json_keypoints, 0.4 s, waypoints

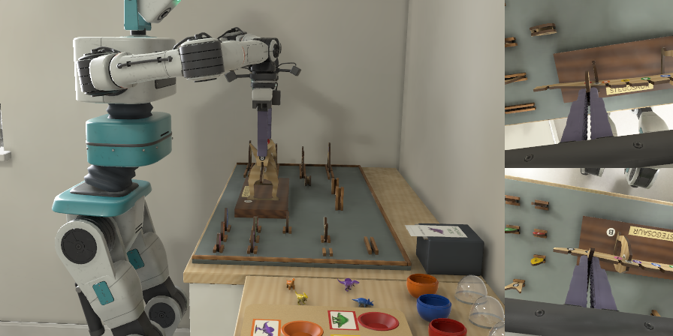R 424 -84 184, 0 0 -100, -7 100 0, 5. L 404 188 187, 0 -1 -100, 7 -100 1, 5. Base. Camera 612 -1636 466, -13 97 -20, 99 14 1
{"right": {"points": [423.9, -84.6, 304.3, 424.7, -97.0, 184.3, 422.8, -71.7, 184.3]}, "left": {"points": [404.5, 188.8, 306.6, 405.1, 175.2, 186.7, 403.2, 200.6, 186.5]}, "base": [0.0, 0.0, 0.000]}

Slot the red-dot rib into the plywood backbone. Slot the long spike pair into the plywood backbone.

{"right": {"points": [424.6, -83.5, 301.2, 425.3, -93.4, 181.2, 423.8, -73.0, 181.2]}, "left": {"points": [404.8, 188.5, 293.9, 405.0, 178.5, 173.9, 403.5, 198.8, 173.9]}, "base": [0.0, 0.1, 0.000]}
